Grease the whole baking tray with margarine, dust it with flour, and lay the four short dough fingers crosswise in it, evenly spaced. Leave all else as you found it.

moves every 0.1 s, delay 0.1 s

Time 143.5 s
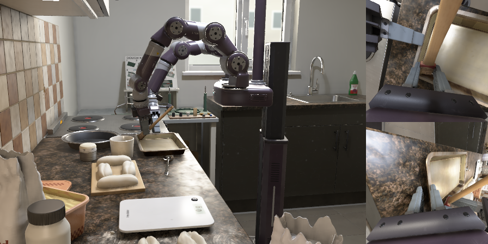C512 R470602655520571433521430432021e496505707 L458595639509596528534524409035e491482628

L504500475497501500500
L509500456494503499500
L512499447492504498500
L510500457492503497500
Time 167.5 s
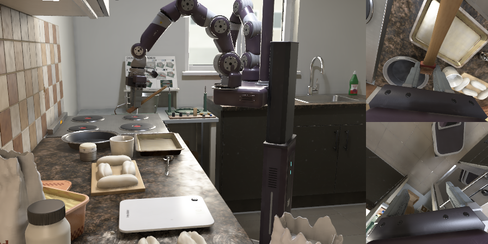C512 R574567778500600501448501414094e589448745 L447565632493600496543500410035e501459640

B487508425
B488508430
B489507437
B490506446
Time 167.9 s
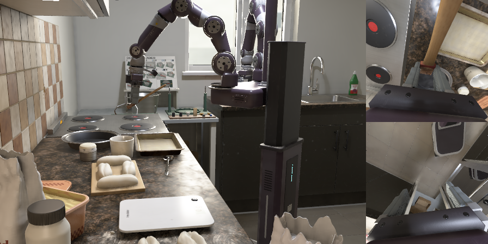C512 R599567772500600501431501427094e606448737 L444564657492600498523500403035e498459652

B492505454
B494504465
B496502477
B498501489
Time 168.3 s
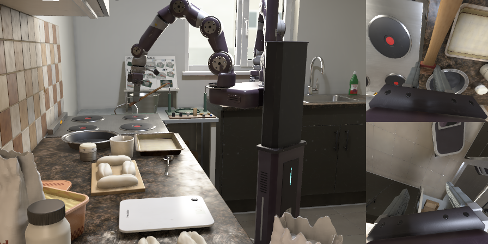C512 R613567765501600501423501437094e614448732 L445564671491600499511500401035e498459659

B497503492
B492510484
B485519470
B479528455
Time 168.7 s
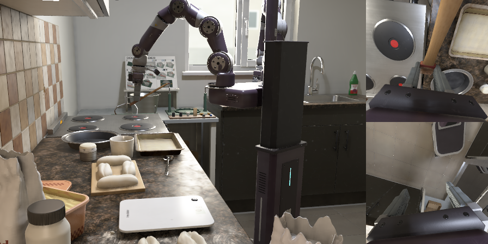C512 R617567760501600500419501441094e616448725 L444564675491600499505499400035e496458658

B473535443
B469541434
B467545429
B466548425
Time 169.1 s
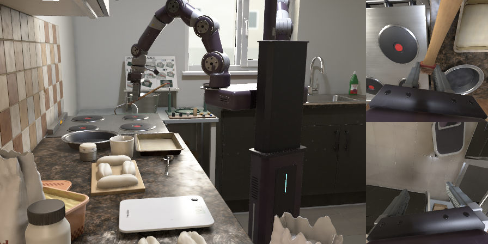C512 R627567736501600501411501455094e621448699 L443564679491600501489500401035e491458655

B467546427
B468544430
B471539437
B475533447
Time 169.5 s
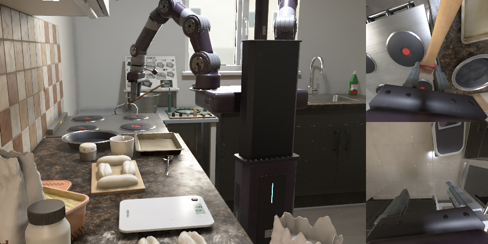C512 R633566703501600501403501475094e620448669 L441564687492600502468500405035e484459654

B481524460
B488516474
hold
hold
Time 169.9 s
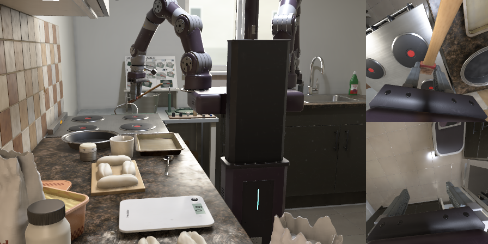C512 R634566686501600501401502485094e618448658 L441564690492600504458500409035e481458654

hold
hold
hold
hold
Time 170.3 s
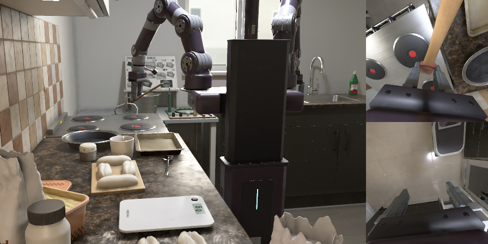C512 R635567688501600500401501485094e618448658 L442564692492600503458500409035e481459654

L490499491499495501500
L481500484498490503500
L473500477498486504500
L468500472497483505500
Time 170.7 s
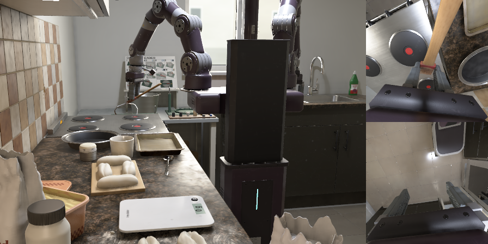C512 R634567688501600501401501485094e618448658 L435565686489599500470497405035e478459652

L466500470496482505500
L466501470496481505500
L466501467496481505500
L464501463497482506500
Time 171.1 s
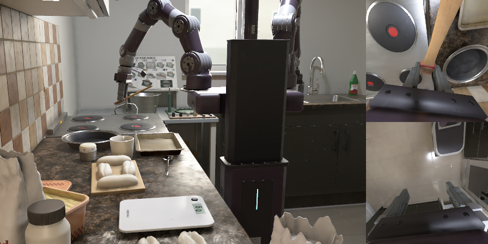C512 R634567687501600501401501485094e618448658 L422565675484599493494492401035e472462649

L464501460497482506500
L465502458496481506500
L467503457496481505500
L469503455496481505500
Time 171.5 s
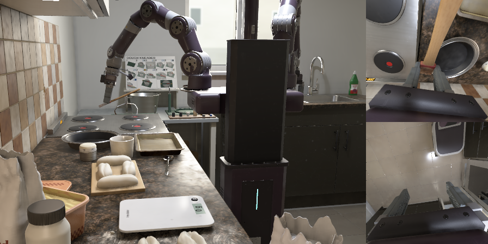C512 R634567687501600501401501485094e618448658 L407566659481597483521488403035e464466644

L471503454496482506500
L473504452496482506500
L476505450496481506500
L477505449496481506500
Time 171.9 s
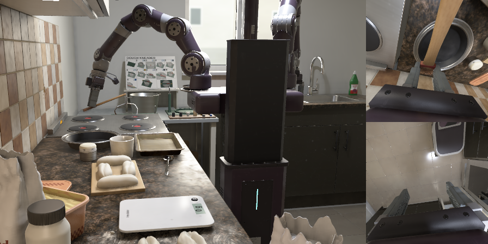C512 R634567687501600501401501485094e618448658 L394569639480594473548486413035e457471638

L479505447496482505500
L482506446496482505500
L485507445496482505500
L487507444496482505500
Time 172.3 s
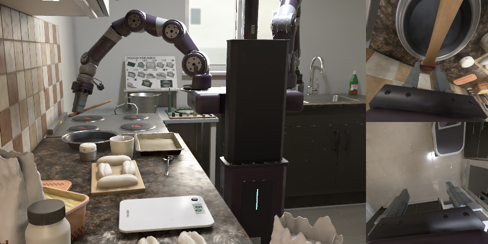C512 R634566687501600501401501485094e618448658 L385572617482591463570486430035e450478629

L489507444496482506500
L491507444496483506500
L494508445496483505500
L497508444496483505500
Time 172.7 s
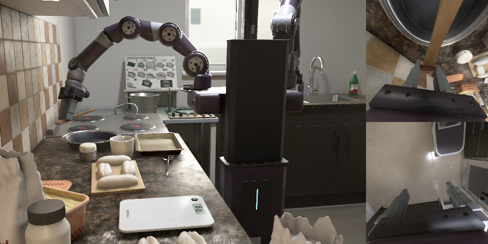C512 R634566687501600501401501485094e618448658 L380575594486588455586488451035e445486619

L500508444496484505500
L502509444497484505500
L504510444497484504500
L505510444497484504500
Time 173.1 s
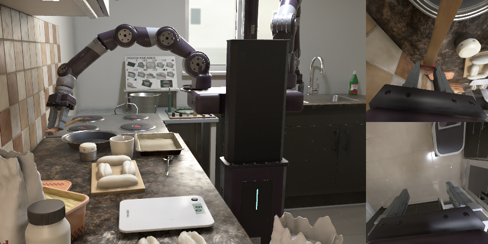C512 R634566687501600501401501485094e618448658 L380579571493586449596492474035e442494608

L506510445496485505500
L508511447496485505500
L508514455497486504500
L506518465497489503500
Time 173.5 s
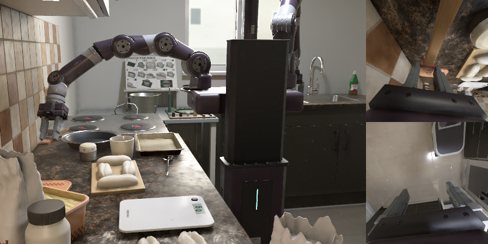C512 R634566687501600501401501485094e618448658 L382585548500583445600497497035e440506597

L504524478498494502500
L502528488
L501529495499500501500
L501528499
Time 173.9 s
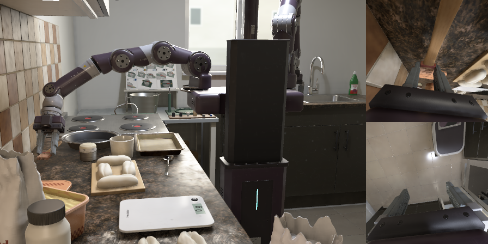C512 R634566687501600501401501485094e618448658 L383595539503582443600499505035e440519594

L501523501
L500516501500500500521
L501508501
hold
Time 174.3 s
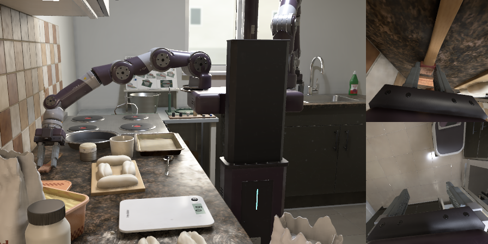C512 R634566687501600501401501485094e618448658 L383605539504582443600499505056e440527594

hold
hold
hold
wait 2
L501499502
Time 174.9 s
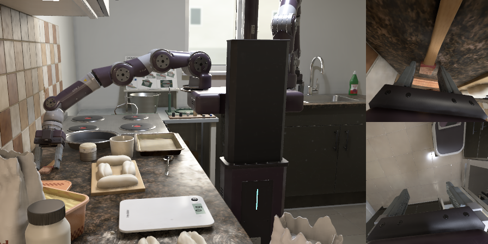C512 R634566687501600501401501485094e618448658 L383605539503582443600499505056e440527594

hold
hold
hold
L501484501
L501470502500500501479
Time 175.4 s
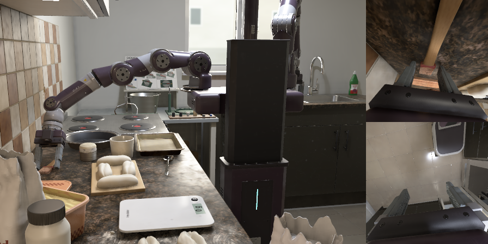C512 R634566687501600501401501485094e618448658 L383604540503582443600499505056e440524594

L502459504500501501500
L504459509500502499500
L506470522502507497500
L509485536504513495500
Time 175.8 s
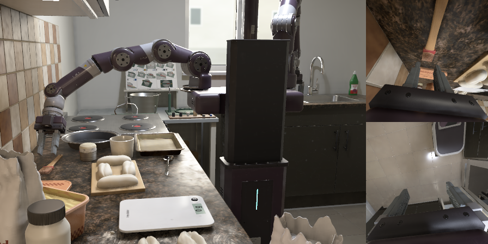C512 R634566687501600501401501485094e618448658 L384589542501582443600500502035e441507597

L511494544505517494500
L512496548505518494500
L513497549505517494500
L513497549505517495500
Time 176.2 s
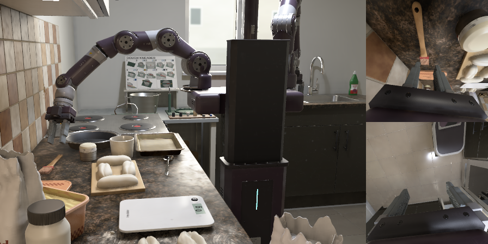C512 R634566687502600501401502485094e618448658 L388586560494586449597493477035e445493605

L512498549505517494500
L512498549505517494500
L513498549505518494500
L514498550505518494500
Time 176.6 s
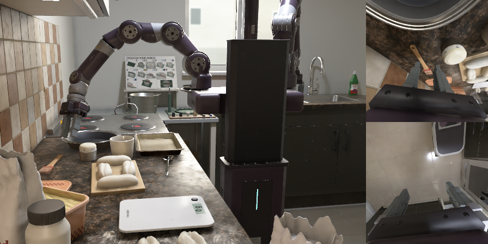C512 R634566687502600501401502485094e618448658 L393586581489589456587488453035e449484614

L513497549505517494500
L513497549505517494500
L513498549505518494500
L513498549505518495500
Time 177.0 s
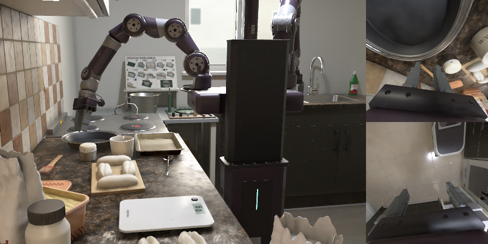C512 R634566687501600501401502485094e618448658 L399585601486593465571484432035e453478623

L513498548505517495500
L513497548505517494500
L514497549505518494500
L513498549506518494500
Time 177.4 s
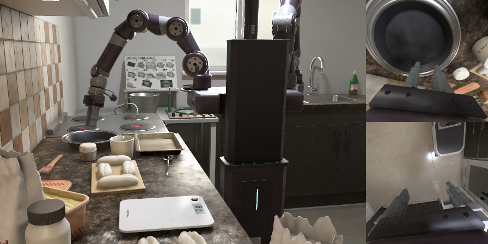C512 R634566687501600501401502485094e618448658 L404584621486596474550484415035e456474631

L513498549506518494500
L514498549505518494500
L514498549505518494500
L514497549505518494500
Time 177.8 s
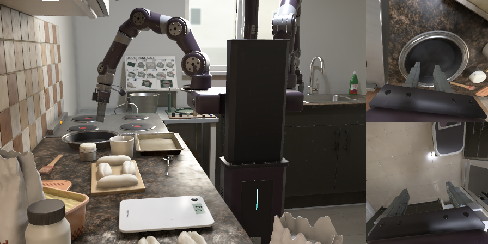C512 R634566687501600501401501485094e618448658 L409583642488598484525487404035e458472639

L514497549505517495500
L514497548506517495500
L514497547506517494500
L513497544505517495500
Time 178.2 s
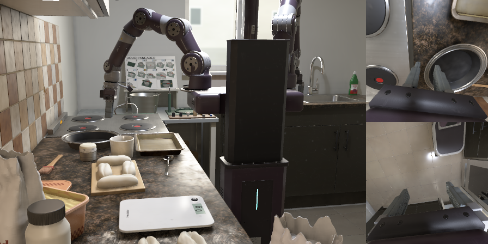C512 R634567687501600501401501485094e618448658 L415582662493599493500493400035e460472648

L511498538504515496500
L510498532504512496500
L508498523503508497500
L505498515502505498500
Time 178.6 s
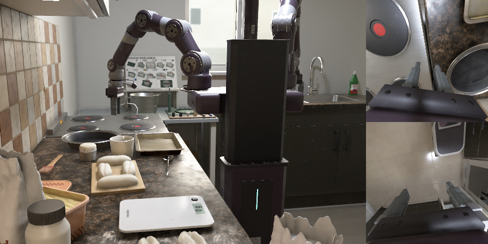C512 R634567688501600501401501485094e618448658 L419581677498600498480498402035e461474653

L503499507502503499500
hold
hold
hold
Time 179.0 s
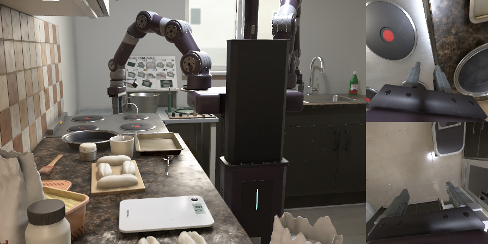C512 R634567688501600501401501485094e618448658 L420581680499600500477500403035e461474654

hold
hold
L500499499
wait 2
L501499499
hold
B497499503
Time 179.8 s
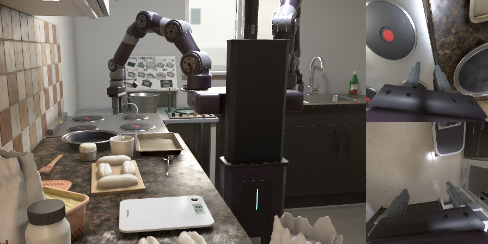C512 R634567688501600501401501485094e618448658 L420581680499600500477500403035e461474654

L501499499 B488495513
B476489527
B464484541
B455479552
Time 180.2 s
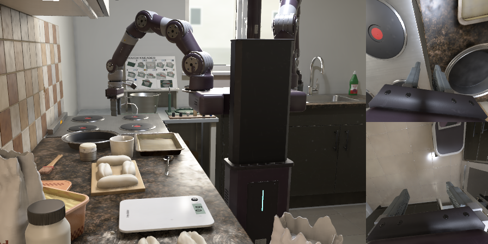C512 R634567685502600500403502477094e620447653 L421582662500600500484499401035e464473638

B448475560
B444473565
B444473566
B447475562
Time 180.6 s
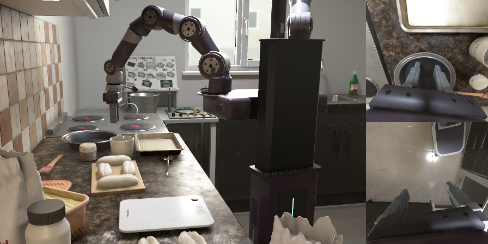C512 R635566675501600501408502460094e627448643 L430581613500600500502500400035e476474599

B453478554
B461482544
B473487532
B486494517
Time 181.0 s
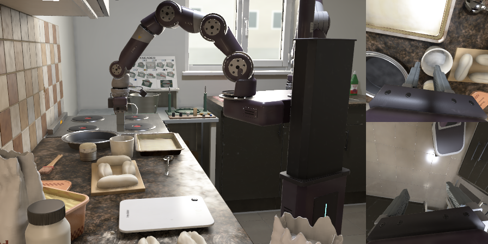C512 R638566669501600502415501448094e633448637 L443581579499600500516501401035e490474573

hold
hold
hold
hold
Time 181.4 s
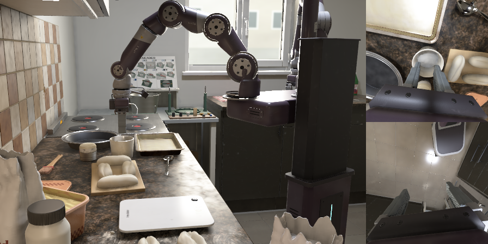C512 R636567670501600501415501447094e633448636 L442582579500600500516500401035e490474571

hold
hold
hold
hold
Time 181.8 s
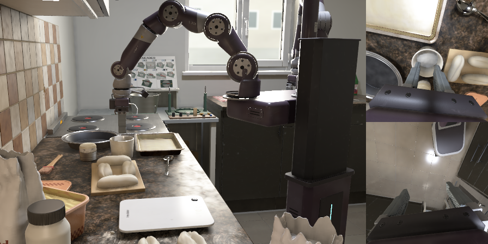C512 R637567669501600501415501447094e633448636 L443581579499600500516500401035e490474571

hold
hold
L501509498
L501520497500501500500
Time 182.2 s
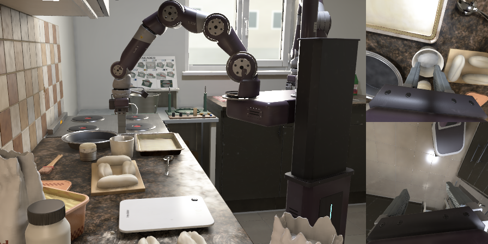C512 R636567670501600501415501447094e633448636 L442583579499600500516500401035e490475571

L501527498
L501527499
L501524499
L501520500
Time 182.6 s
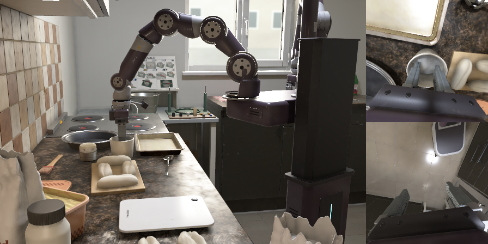C512 R636567670501600501415501447094e633448636 L442595578500600500515500401035e485483571

L501518500
L501517500
L501514499
L501510499
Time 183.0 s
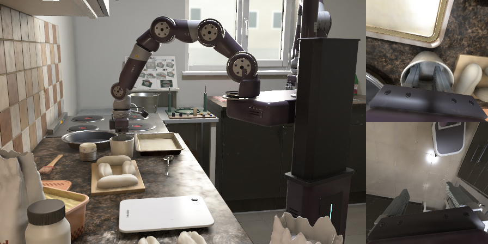C512 R636567670501600501415501447094e633448636 L442602578500600500515500401035e483488572

L501505500
hold
hold
L501500499501500500465
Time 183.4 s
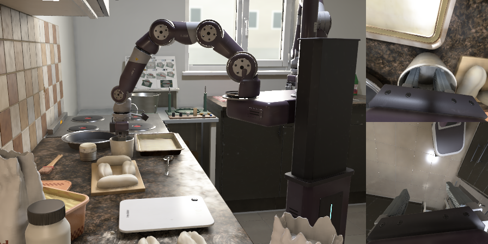C512 R636567670501600501415501447094e633448636 L442603578500600500515500401035e483489572

hold
hold
hold
hold
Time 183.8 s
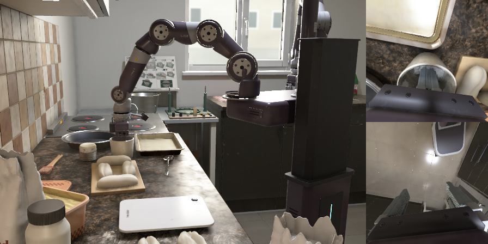C512 R636567670501600501415501447094e633448636 L442603578500600501516501401000e483489572

hold
hold
hold
L501497500
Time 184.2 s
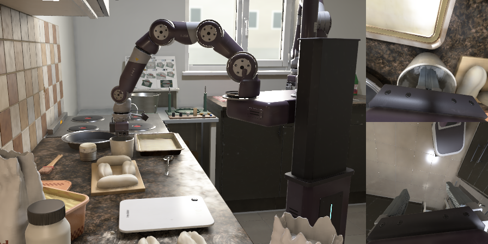C512 R636567670501600501415501447094e633448636 L442603578500600501516501401000e483489572

L501487500
L501475500499500500500
L501465499
L503462500
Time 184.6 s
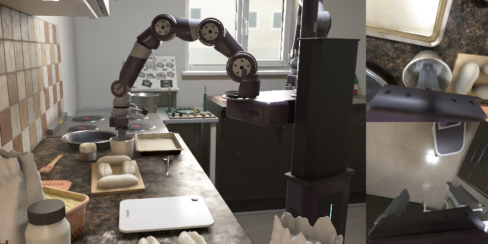C512 R636567670501600501415501447094e633448636 L442594578499600500516500401000e486482571

L509465504
L516471510
L525483516500500499500
L533495521
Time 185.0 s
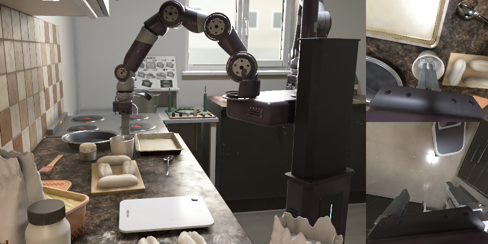C512 R636567670501600501415502447094e633448636 L450583583500600500516500401000e493472573

L538501524
L539502524
L538502524
L537502523
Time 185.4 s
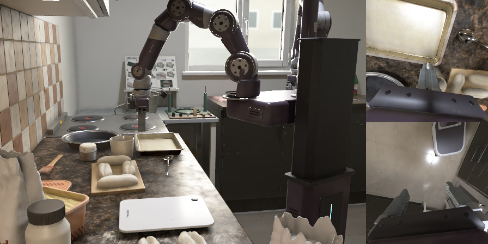C512 R636567670501600501415501447094e633448636 L464583592499600499516499401000e500468579

L533502520
L528502516
L521501513
L515501508
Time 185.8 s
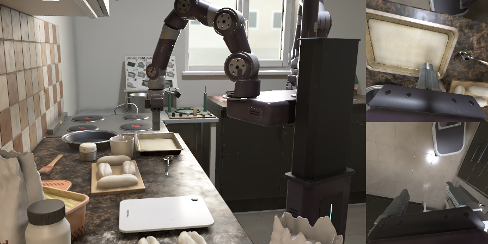C512 R637567670501600501415501447094e633448636 L475584599499600499516499401000e506466584

L508501504
L503500501
hold
hold
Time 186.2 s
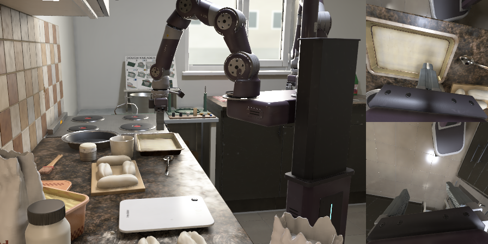C512 R637567670501600501415501447094e633448636 L477584601500600499516499401000e507465585

hold
hold
hold
hold
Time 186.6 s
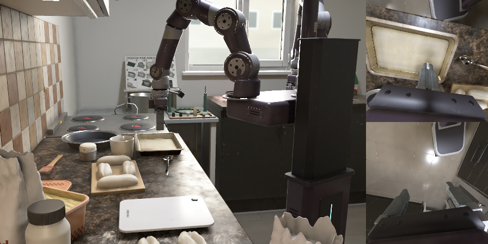C512 R637567670501600501415501447094e633448636 L477584601500600500516499401000e507465585

hold
hold
hold
hold
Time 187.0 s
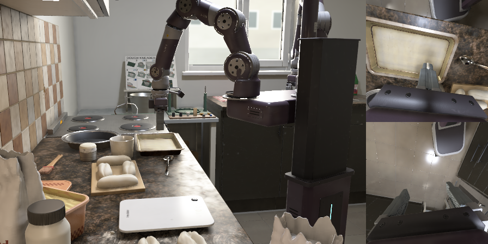C512 R637567670501600501415501447094e633448636 L477584601500600500516500401000e507465585

hold
hold
hold
hold
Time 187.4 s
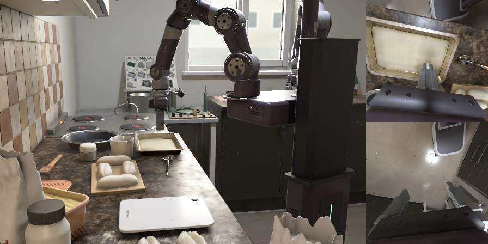C512 R637567670501600501415501447094e633448636 L477584601500600500516500401000e507465585

hold
hold
hold
hold
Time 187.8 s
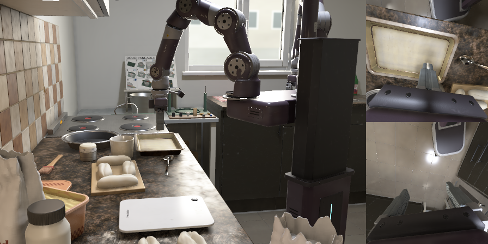C512 R637567670501600501415501447094e633448636 L477584601500600500516500401000e507465585

hold
hold
hold
hold
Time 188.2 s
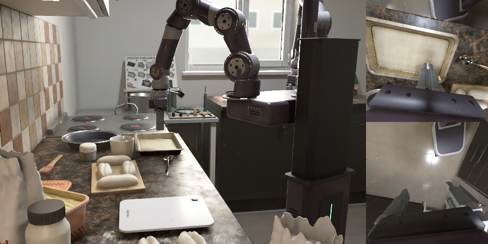C512 R637567670501600501415501447094e633448636 L477584601500600500516500401000e507465585

hold
hold
hold
hold
